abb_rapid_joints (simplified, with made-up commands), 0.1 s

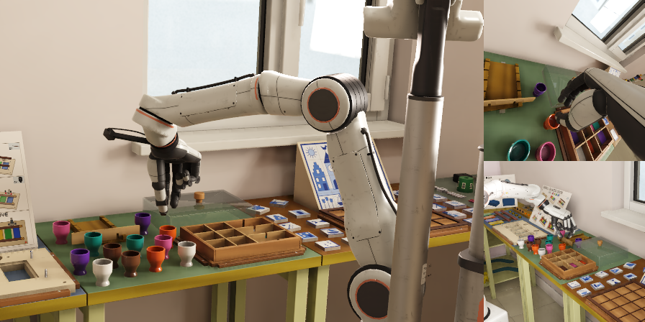R joints -10 15 91 -67 77 64, 687 -31 885, 5 -10 -99, 51 -85 11, 26, tips 22 43 176, 33 90 178, 9 90 178, -14 57 94, -30 55 84. Torso joints 281. Base. Camera -564 1143 1382, 64 -74 -22, -75 -66 4
MoveAbsJ [-10.4,15.0,90.6,-67.1,76.7,64.3], v10, fine, tool0;
g_MoveTo 25.5;
Set_thumb [21.9,43.1,176.1];
Set_index [33.4,89.6,177.7];
Set_middle [9.3,90.2,177.7];
Set_ring [-14.3,57.1,94.0];
Set_little [-30.4,55.4,84.2];
Set_torso [280.6];
Set_base [0.0,0.0,0.0];

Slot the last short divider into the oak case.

MoveAbsJ [-11.1,15.9,89.9,-64.1,68.3,61.4], v200, fine, tool0;
g_MoveTo 25.6;
Set_thumb [21.9,43.0,176.1];
Set_index [33.4,89.8,177.7];
Set_middle [9.4,90.5,177.7];
Set_ring [-14.4,57.2,94.0];
Set_little [-30.1,55.4,83.8];
Set_base [0.1,0.2,0.0];
